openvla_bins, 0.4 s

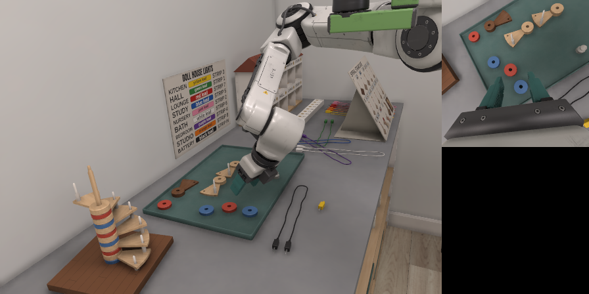R 61 97 842, -31 59 74, 77 -31 56, 52. Base. Camera 509, -10 -92 -38

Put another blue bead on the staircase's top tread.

132 132 132 128 127 128 140 128 128 128
